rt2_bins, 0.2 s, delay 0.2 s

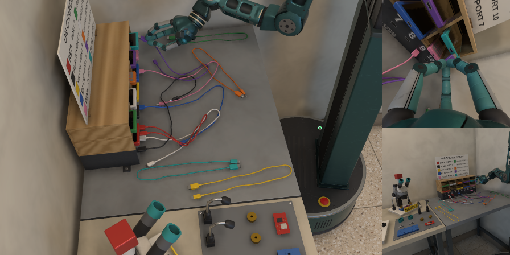R 592 5 141, 95 17 -28, 29 -81 51, 2, tips 0 -8 152, 8 5 153, -8 5 153. Base. Camera 245 1081 1058, 13 -61 -78, -99 -14 -6

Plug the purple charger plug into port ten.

0 130 129 101 131 134 131 255 128 128 128 128 128 128 127 129 129 128 128 128
